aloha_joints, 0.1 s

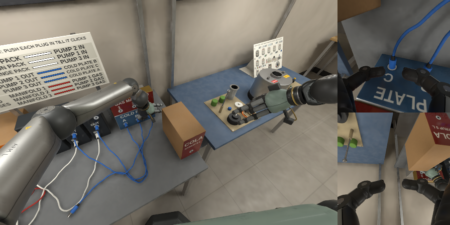R joints 112 99 -102 123 -59 9 -6, 491 -390 332, 54 38 -75, -58 82 0, 25, tips 0 -23 129, 23 101 131, 0 20 130, -23 98 133. L joints 73 12 -86 59 -62 -23 61, 695 37 90, 32 -10 -94, -33 92 -21, 25, tips 0 22 129, 23 -101 130, 0 -21 130, -23 -101 131. Torso joints 814. Base. Camera 133 -13 739, 66 -8 -75, -13 -99 0
[1.277, 0.208, -1.506, 1.030, -1.087, -0.397, 1.061, 0.20, 0.000, 0.022, 0.129, 0.023, -0.101, 0.130, 0.000, -0.021, 0.130, -0.023, -0.101, 0.131, 1.956, 1.728, -1.772, 2.151, -1.033, 0.161, -0.112, 0.20, 0.000, -0.023, 0.129, 0.023, 0.101, 0.131, 0.000, 0.020, 0.130, -0.023, 0.098, 0.133, 0.814, 0.000, 0.000, 0.000]

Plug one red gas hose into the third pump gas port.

[1.283, 0.223, -1.500, 1.059, -1.103, -0.400, 1.071, 0.20, 0.000, 0.022, 0.129, 0.023, -0.102, 0.129, 0.000, -0.021, 0.130, -0.023, -0.104, 0.128, 1.956, 1.729, -1.772, 2.153, -1.033, 0.160, -0.111, 0.20, 0.000, -0.023, 0.129, 0.023, 0.103, 0.129, 0.000, 0.020, 0.131, -0.023, 0.102, 0.129, 0.815, 0.000, 0.000, 0.000]
